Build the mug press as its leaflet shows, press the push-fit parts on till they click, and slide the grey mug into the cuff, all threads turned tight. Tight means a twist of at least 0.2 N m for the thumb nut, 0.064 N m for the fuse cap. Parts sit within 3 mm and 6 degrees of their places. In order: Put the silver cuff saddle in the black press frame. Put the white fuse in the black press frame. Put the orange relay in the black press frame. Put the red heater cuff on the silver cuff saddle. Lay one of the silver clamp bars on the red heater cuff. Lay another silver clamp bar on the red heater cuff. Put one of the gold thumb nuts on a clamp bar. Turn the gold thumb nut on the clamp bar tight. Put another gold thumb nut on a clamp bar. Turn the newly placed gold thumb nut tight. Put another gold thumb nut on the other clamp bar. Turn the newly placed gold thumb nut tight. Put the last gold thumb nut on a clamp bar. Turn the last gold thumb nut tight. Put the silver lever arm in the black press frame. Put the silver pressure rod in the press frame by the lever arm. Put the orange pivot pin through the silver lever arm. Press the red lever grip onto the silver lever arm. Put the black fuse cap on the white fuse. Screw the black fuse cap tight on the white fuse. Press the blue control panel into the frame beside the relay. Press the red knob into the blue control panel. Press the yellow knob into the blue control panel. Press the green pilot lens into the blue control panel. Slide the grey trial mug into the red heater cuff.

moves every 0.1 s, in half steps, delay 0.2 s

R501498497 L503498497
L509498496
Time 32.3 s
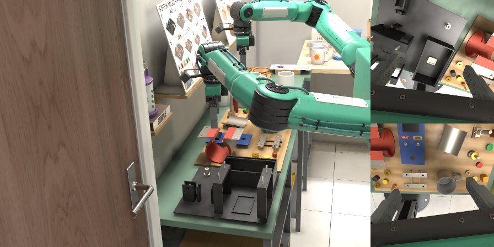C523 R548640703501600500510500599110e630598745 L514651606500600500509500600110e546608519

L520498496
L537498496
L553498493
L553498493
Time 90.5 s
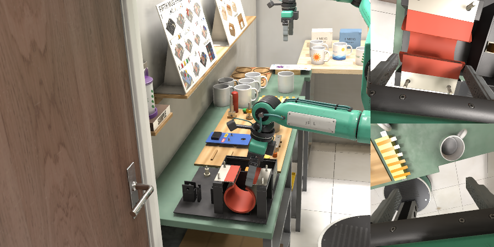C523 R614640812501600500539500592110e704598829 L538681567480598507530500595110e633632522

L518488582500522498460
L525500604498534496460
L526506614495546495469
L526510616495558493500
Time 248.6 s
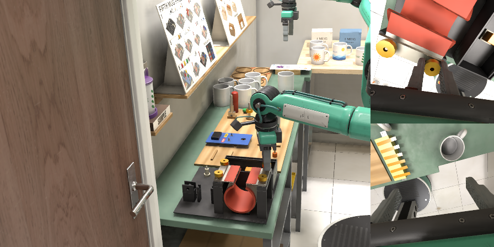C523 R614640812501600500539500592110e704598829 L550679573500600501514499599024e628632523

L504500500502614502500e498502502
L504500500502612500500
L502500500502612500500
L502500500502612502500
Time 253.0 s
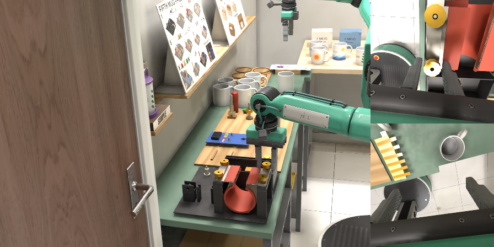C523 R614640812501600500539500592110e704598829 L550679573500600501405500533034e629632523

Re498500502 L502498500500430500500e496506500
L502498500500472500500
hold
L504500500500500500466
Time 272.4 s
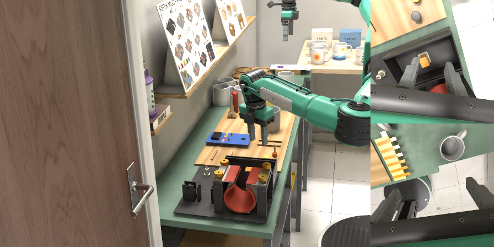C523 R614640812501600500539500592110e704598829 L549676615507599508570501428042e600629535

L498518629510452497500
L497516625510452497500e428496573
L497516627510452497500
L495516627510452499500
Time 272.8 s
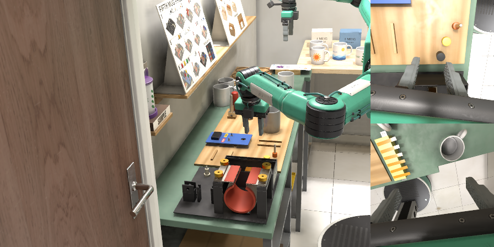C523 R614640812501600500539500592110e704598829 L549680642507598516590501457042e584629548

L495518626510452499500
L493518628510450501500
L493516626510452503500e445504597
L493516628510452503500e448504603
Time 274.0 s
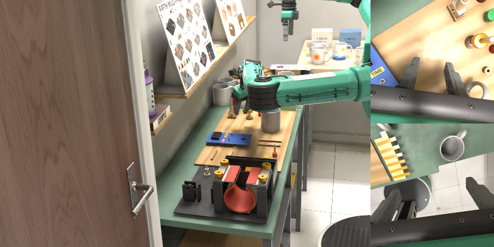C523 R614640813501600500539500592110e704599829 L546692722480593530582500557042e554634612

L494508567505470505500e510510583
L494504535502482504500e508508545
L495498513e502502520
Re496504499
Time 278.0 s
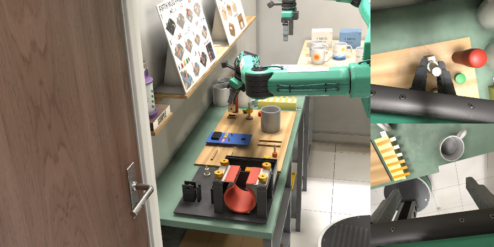C523 R614640813501600500539500592110e704598829 L538689749467591526561500579016e556634641

L502496498
hold
L501496494
L496496480
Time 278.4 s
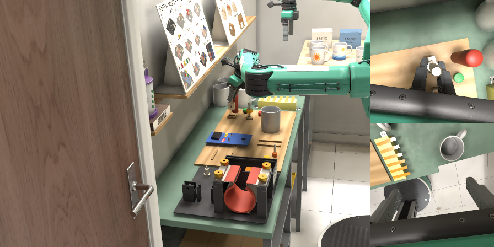C523 R614640813501600500539500592110e704598829 L538687749467591526561500579016e556633641

L489494461
L481492426e488492433
L473492398e490492402
L467490379e492492388
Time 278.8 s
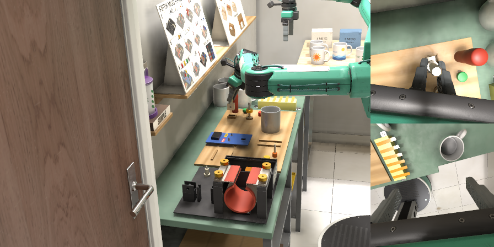C523 R614640813501600499539500592110e704598829 L537687745466591526561500579016e556633637

L466490373
L466492373
L466490373
L466490373e520496387
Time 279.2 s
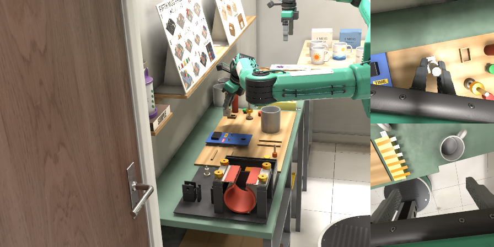C523 R614640812501600500539500592110e704598829 L530686722466590526561500579016e554631615

L466490373e527494390
L464490373e533498393
L467490375e538502399
L465490375e542500402
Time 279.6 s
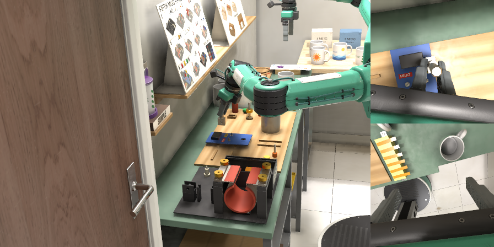C523 R614640813501600500539500592110e705598829 L523684697466590526561500579016e558631590

L467492375e545500410
L467492375e548500416
L466490373e551500421
L467490375e552500427
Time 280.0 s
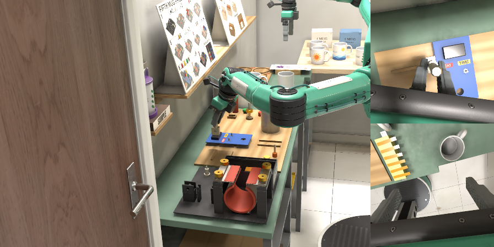C523 R614640813501600500539500592110e705598829 L515683671467590526561500579016e568631569

L467490375e552500433
L467490375e551502441
L465490375e550502448
L467490377e545500454
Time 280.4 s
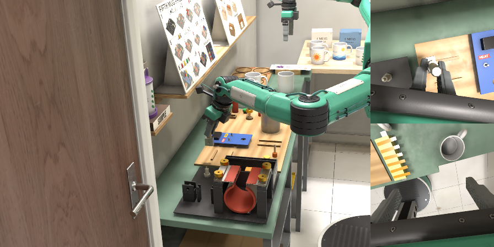C523 R614640812501600500539500592110e704598829 L508682645467590526561499579016e579631553

L467490377e542500463
L467490375e538500467
L467490375e533502474
L467488375e526500481
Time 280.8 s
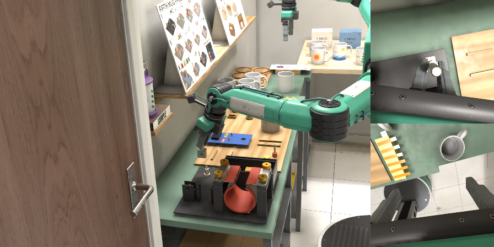C523 R614640812501600500539500592110e704598829 L500680619466590527561499579016e589631543

L467490381e518500486
L471496397e511500491
L478504420e505502495
L488508451e502502498
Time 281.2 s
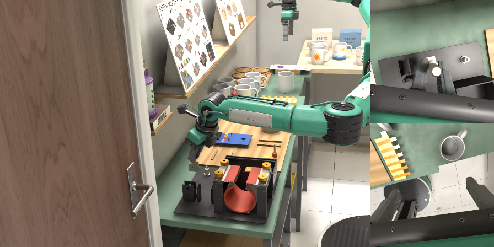C523 R614640812501600500539500592110e704598829 L493679593467590527561499579016e596631538

L497508478
L501502494
L502498500
hold
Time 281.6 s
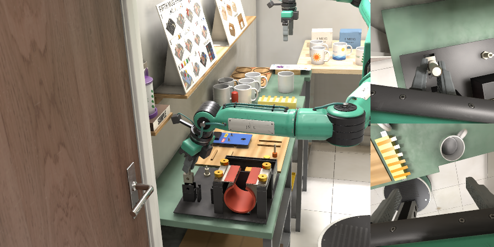C523 R614640812501600500539500592110e704598829 L489681581466590526561500579016e597631538

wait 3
L504496501
L504496503
L504496503
hold
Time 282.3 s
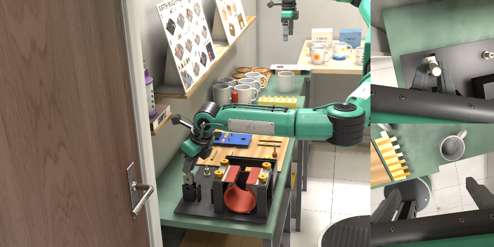C523 R614640812501600500539500592110e704598829 L489681581466590526561500579016e597631538

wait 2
L502496502
L502498504
L502500504
L502502502
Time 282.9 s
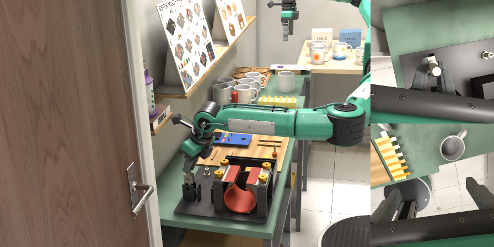C523 R614640812501600500539500592110e704598829 L489681582466590526561500579016e597631538

L502504500
L502506500
hold
hold
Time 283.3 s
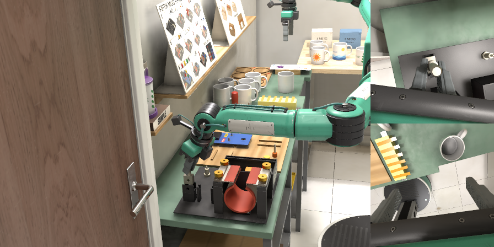C523 R614640812501600500539500592110e704598829 L489682582466590526561500579016e596631538

hold
L504504500503500508500
L506512499504500516500
L510514497504500518500
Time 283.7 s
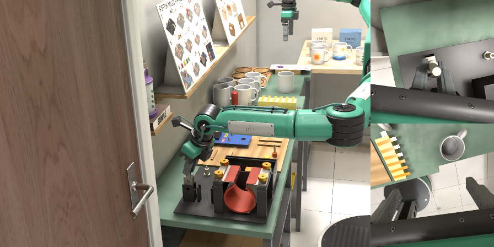C523 R614640812501600500539500592110e704598829 L489683582466590526561500579016e596632538

L508510499504500514500
L506508499503500508500
L504506501
L504502500500500498500
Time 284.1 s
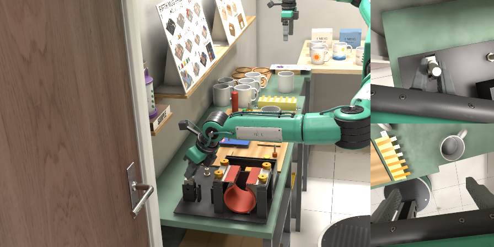C523 R614640812501600500539500592110e704598829 L490686582457586529561504579016e601632535

L504498500499500494500
L502498500497500490500
L500500500494500485500
L498502502494500487500
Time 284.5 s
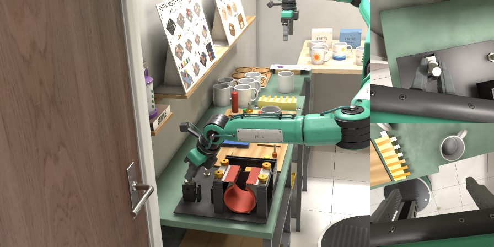C523 R614640812501600500539500592110e704598829 L490688582458586529561503579016e601632535

L498502502497500490500
hold
hold
hold
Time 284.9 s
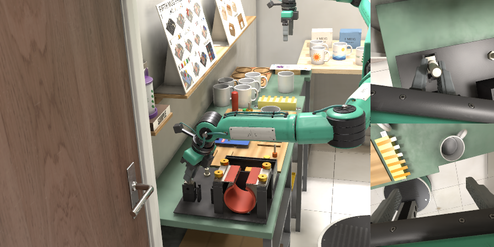C523 R614640812501600500539500592110e704598829 L489689582466590526561500579016e597633538

hold
R495506491500500500460
R485516478500500500460 L502500500500500500513
R466530456500498500460
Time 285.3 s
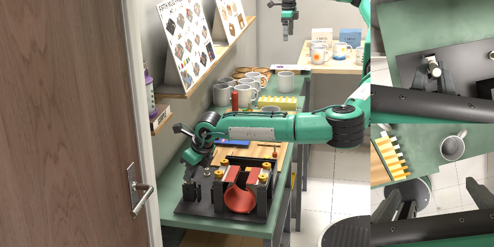C523 R614640812501600500539500592110e704598829 L489689582466590526561500579016e596633538

R452542437500496500460e438480489 L502498500
R442552424500496500466e426476485 L506490497
R440554421 L509480495
R439554417498498502500 L515460490
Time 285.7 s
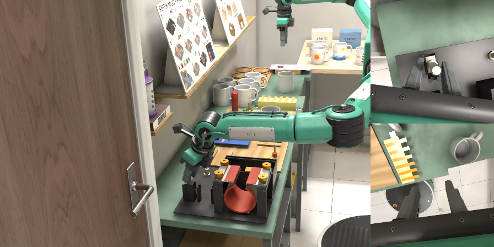C523 R606647802501600500538500593033e696596828 L489689582466590526561500579029e596633538

R440554419498498502500 L521448487
R440554421498496502500e406492469 L521446487
R440554421 L519456490
R440552421500498502500 L511470495
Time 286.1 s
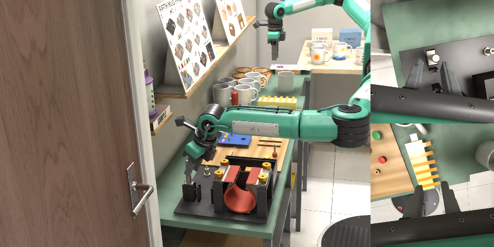C523 R592659785501600500536500593030e679593824 L492681580466590526561500579029e599632536

R440554421500498502500 L508486497
R438554421500496502500e403510451 L504494500
R438554421498496502500e405514447
R438552419e406520443
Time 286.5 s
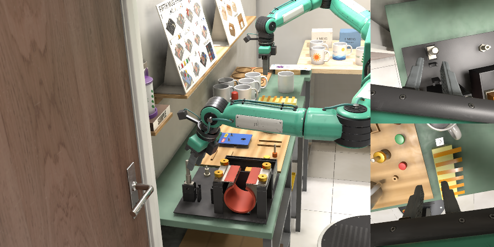C523 R580670769501600500534500594030e659593817 L494676579466590526561500579029e601631534

R440552421498498502500e410528440
R440552423500496500500e414532436
R445548430e424534439
R459534447500498502500e444528452
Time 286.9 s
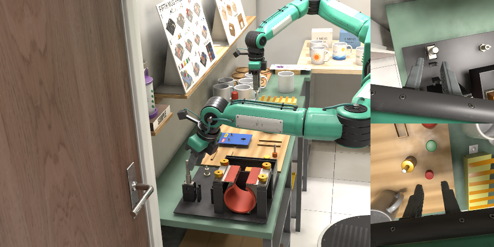C523 R566682752501600500532500595030e640596805 L494676578466590526561500579029e602631534

R476520467e466520470 L502496502
R490508485e484508484
hold
R500498502
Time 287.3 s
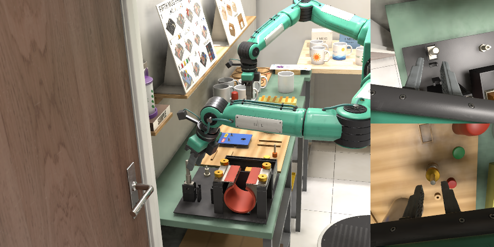C523 R558689742501600500531500595030e629602796 L494676578466590526561500579029e602631534

hold
hold
R502502504
R503506506
R503514508
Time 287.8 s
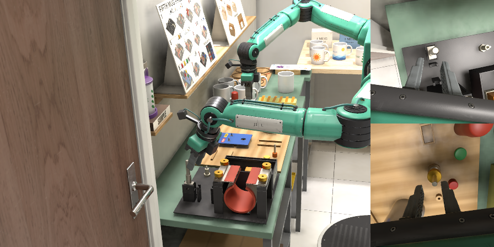C523 R558689742501600500531500595030e628602795 L494676578466590526561500579029e601631534

R503522508
R503526506
R502526502
R502520500
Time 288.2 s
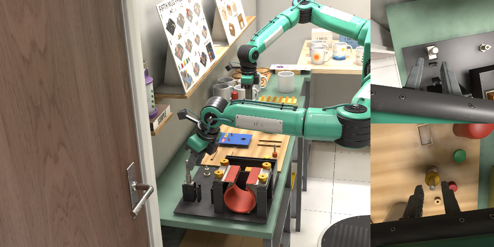C523 R558693743501600500531500595030e628604796 L494676578466590526561500579029e601631534

R502512500
R502504502
hold
R502498502498500500470
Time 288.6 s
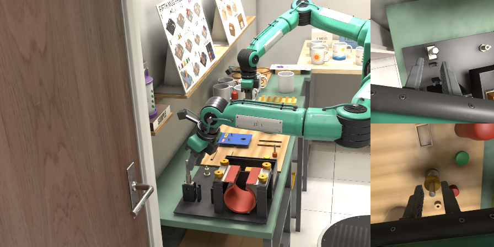C523 R558696743501600500531500595030e627606796 L494676578466590526561500579029e601631534

hold
hold
hold
hold
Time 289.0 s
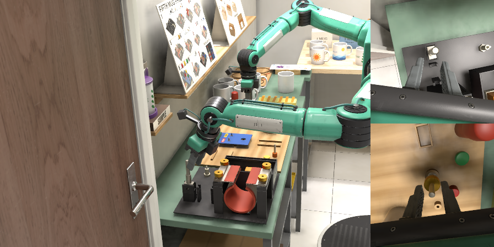C523 R558697743501600499531501595030e627607796 L494676578466590526561500579029e601631534

hold
hold
hold
hold
hold
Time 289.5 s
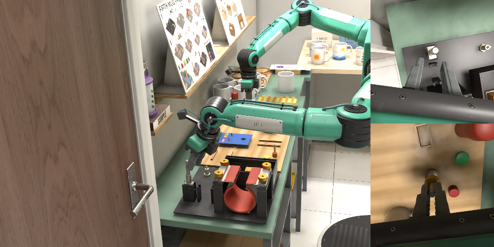C523 R558697743501600499531501595009e627607796 L494676578466590526561500579029e601631534

hold
R504498501
R506498501
hold
R504496501
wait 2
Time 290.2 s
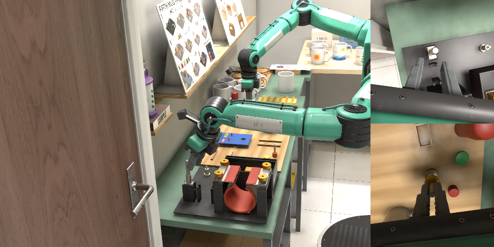C523 R558696743500600499531501595009e627606796 L494676578466590526561500579029e601631534

R504488501
R504476501
R504458501e503476494
R504448501
R502452500
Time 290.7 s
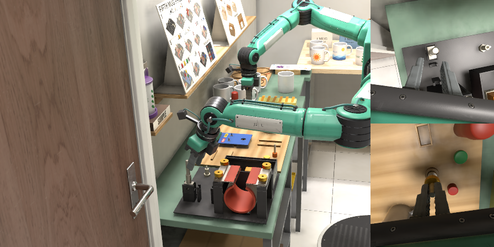C523 R558694743500600499531501595009e628606797 L494676578466590526561500579029e602631534

R502466500
R502482502
hold
hold
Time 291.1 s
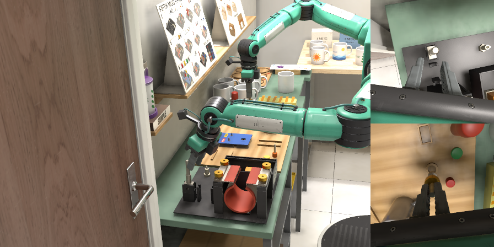C523 R558685743501600499531501595009e630601796 L494676578466590526561500579029e601631534

hold
R504494485498498502500 L519494508500502500521
R506488467493498505500 L539492519500506502500
R510478436485498510500 L567488536503514506500
R513470410479498513500e495496493 L589484552505520509500
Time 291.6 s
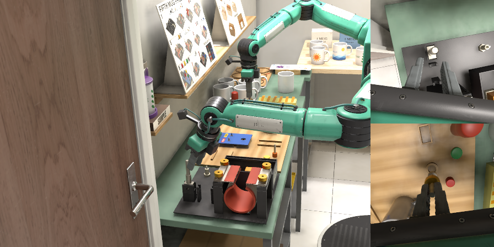C523 R558685743500600499530501595009e630600796 L495676579466590526561500579040e602631534

R515466391476496515500e492494487 L597480567508530513500
R514464383474496517500e490498487 L595480581512540515500
R514464381472496518500e488502485 L586478594516552516500
R514464381472494518500e484504482 L579476601518558518500
